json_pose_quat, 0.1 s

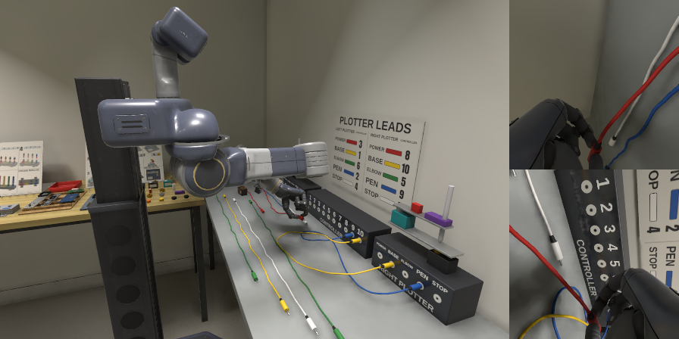R 448 22 65, 10 -65 -76, 99 12 4, 1, tips 18 35 106, 20 57 108, 6 45 63, -10 42 56, -22 42 51. L 466 750 67, -11 76 -64, -98 -17 -4, 1, tips 18 -35 107, 19 -57 108, 6 -44 63, -10 -43 56, -22 -42 51. Base. Camera 39 -736 486, 29 92 -27, 95 -30 -1
{"right": {"position": [0.448, 0.022, 0.065], "rotation": [0.272, 0.627, 0.696, -0.219], "gripper": 0.001, "thumb": [0.018, 0.035, 0.106], "index": [0.020, 0.057, 0.108], "middle": [0.006, 0.045, 0.063], "ring": [-0.010, 0.042, 0.056], "little": [-0.022, 0.042, 0.051]}, "left": {"position": [0.466, 0.750, 0.067], "rotation": [0.286, -0.697, 0.576, 0.315], "gripper": 0.001, "thumb": [0.018, -0.035, 0.107], "index": [0.019, -0.057, 0.108], "middle": [0.006, -0.044, 0.063], "ring": [-0.010, -0.043, 0.056], "little": [-0.022, -0.042, 0.051]}, "base": [0.000, 0.000, 0.000]}

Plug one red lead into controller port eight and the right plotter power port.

{"right": {"position": [0.448, -0.024, 0.067], "rotation": [0.274, 0.614, 0.708, -0.215], "gripper": 0.000, "thumb": [0.019, 0.044, 0.102], "index": [0.021, 0.048, 0.103], "middle": [0.007, 0.045, 0.063]}, "left": {"position": [0.476, 0.704, 0.069], "rotation": [0.285, -0.698, 0.576, 0.316], "gripper": 0.000, "thumb": [0.019, -0.044, 0.102], "index": [0.020, -0.048, 0.103], "middle": [0.006, -0.045, 0.063], "little": [-0.021, -0.041, 0.051]}}
